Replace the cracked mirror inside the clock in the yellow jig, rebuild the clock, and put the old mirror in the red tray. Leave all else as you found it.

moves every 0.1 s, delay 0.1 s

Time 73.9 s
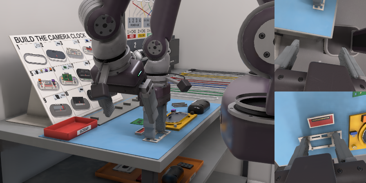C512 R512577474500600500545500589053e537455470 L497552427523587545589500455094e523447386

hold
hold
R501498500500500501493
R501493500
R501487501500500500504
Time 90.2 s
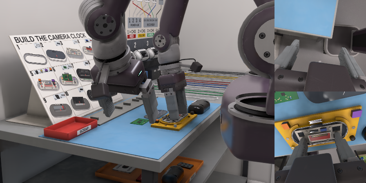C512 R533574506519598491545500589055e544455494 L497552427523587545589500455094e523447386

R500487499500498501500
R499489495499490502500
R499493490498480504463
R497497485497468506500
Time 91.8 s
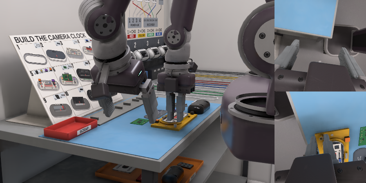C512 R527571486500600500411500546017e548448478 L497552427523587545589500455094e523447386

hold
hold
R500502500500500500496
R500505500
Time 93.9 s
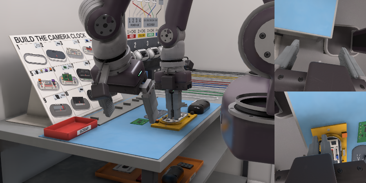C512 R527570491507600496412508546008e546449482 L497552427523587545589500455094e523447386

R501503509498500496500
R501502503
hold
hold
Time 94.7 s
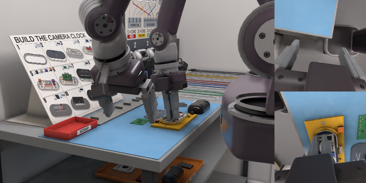C512 R527572496515599492413517546008e543453487 L497552427523587545589500455094e523447386

R500501500
hold
R500500500500500502500
R500500500502500504500
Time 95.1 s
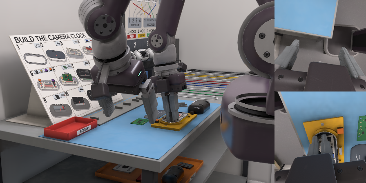C512 R527573497515599493413517546008e542453487 L497552427523587545589500455094e523447386

R501500500505500509500
R502500499507500513500
R502499499505500510500
R502499499
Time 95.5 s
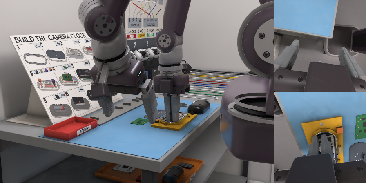C512 R527574497503600499411504546008e545451485 L497552427523587545589500455094e523447386

hold
hold
R500499500500500500504
hold
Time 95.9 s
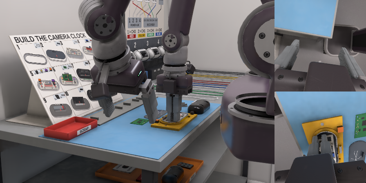C512 R527574496500600500411500546008e546451485 L497552427523587545589500455094e523447386

hold
R501494500
R503488502
R509489511
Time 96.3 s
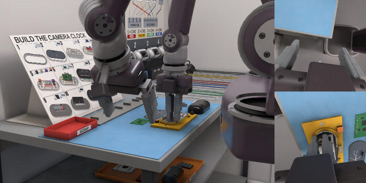C512 R527573497500600501411500546012e547450485 L497552427523587545589500455094e523447386

R516494522500500500507
R525498536
R531499545500499500500
R531500544
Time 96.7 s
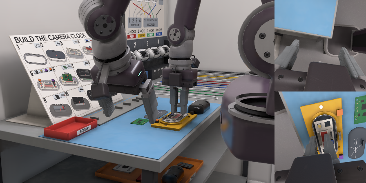C512 R534570505500600500411500546019e553448489 L497552427523586545589500455094e523447386

R528500537
R519501525
R510503513
R504502505
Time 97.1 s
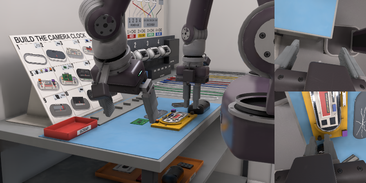C512 R545570521499600499411499545019e560449499 L498552427523587545589500455094e523447386

hold
hold
hold
R501503498500500500496
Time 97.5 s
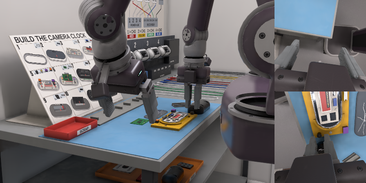C512 R545571522500600500411500545019e560450500 L497552427523587545589500455094e523447386

R501506497
R501507498
R501506499
R501504499
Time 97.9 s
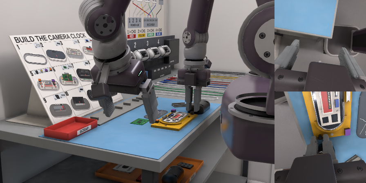C512 R546573521500600500411500545015e559451501 L497552427523587545589500455094e523447386

hold
hold
R500500499500500500493
hold
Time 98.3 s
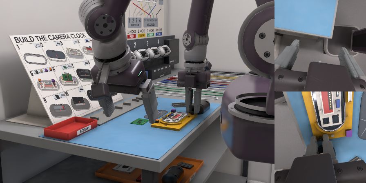C512 R546575521500600500411500545015e559452502 L497552427523587545589500455094e523447386

hold
R501499500
R501498500
R500493499
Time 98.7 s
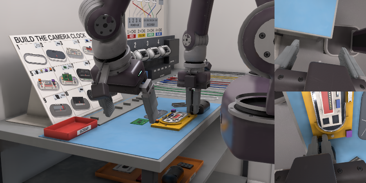C512 R546575521500600500411500545011e559453502 L497552427523587545589500455094e523447386

R499488498500500499500
R495489494499500497500
R489492490497500494500
R484496486496500492500
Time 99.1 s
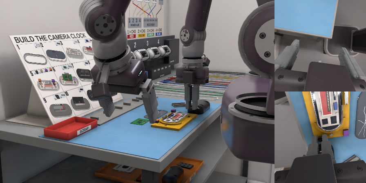C512 R544571520503600499411503545011e559450499 L498552427523587545589500455094e523447386

R482499485496499491500
R487502488496499493500
R493503493
hold
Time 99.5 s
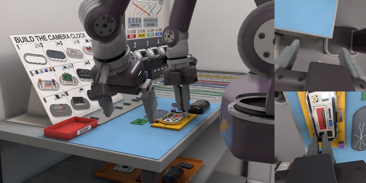C512 R538571515514599494412516544011e551452497 L497552427523587545589500455094e523447386

R500500499500500500500
hold
hold
R500502500
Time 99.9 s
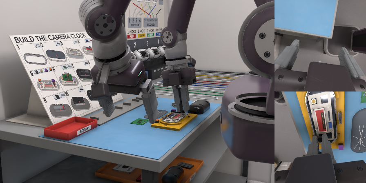C512 R537571515515599493412516544011e550453497 L497552427523587545589500455094e523447386

R500504500
R501504500
R501503499
R500501499
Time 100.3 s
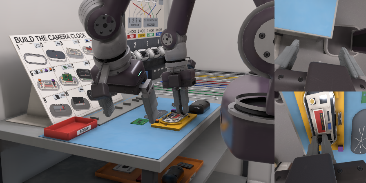C512 R537573515514599493412516544011e549454498 L497552427523587545589500455094e523447386

R499500500
R499500500500500502500
R500500499501500504500
R502500499504500509500
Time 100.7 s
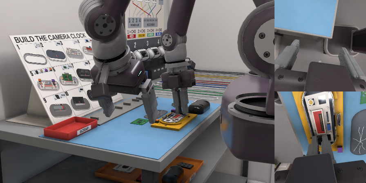C512 R536574515513599493411514544011e549454499 L497552427523587545589500455094e523447386

R502500499506500512500
R502499499505500509500
hold
hold
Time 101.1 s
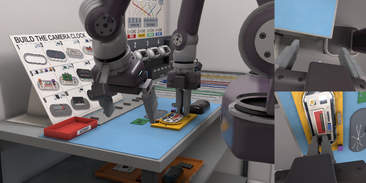C512 R537574515500600500410500544011e553452497 L498552427523587545589500455094e523447386

hold
R501499500500501500503
hold
R501496499500500500500
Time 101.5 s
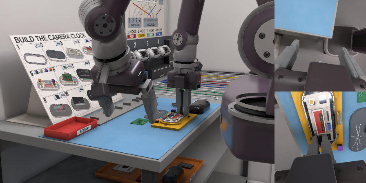C512 R537574515500600500411500545011e553452497 L497552427523587545589500455094e523447386

R500491499
R499487498500504499500
R496488495499510498500
R492492491498519496506
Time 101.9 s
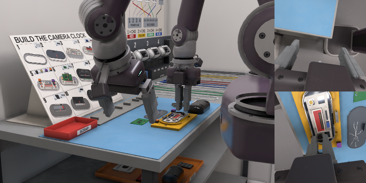C512 R536570515501600500413501549014e554450495 L497552427523587545589500455094e523447386

R486496488498529494500
R483499485499536492500
R482500484499540490500
R481500483500542489500
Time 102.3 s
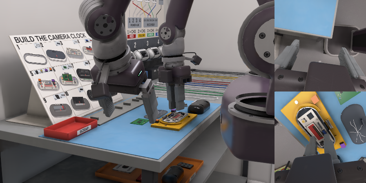C512 R530569509510599496442509581020e550450492 L497552427523587545589500455094e523447386

R480500482502543489500
R481500482504543489500
R482500482505541488500
R483500484505538488500
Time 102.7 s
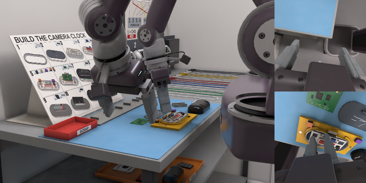C512 R522569503522597490503510599020e541454490 L497552427523587545589500455094e523447386

R486499487504531490500
R490500490503522493500
R494503494502513497500
R498503497501506499500
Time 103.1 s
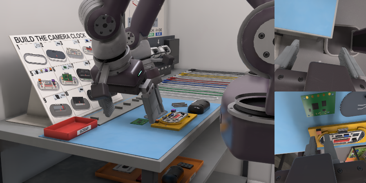C512 R516569498531594485542501591020e534459489 L497552427523587545589500455094e523447386

hold
R501500500500500500500
hold
hold
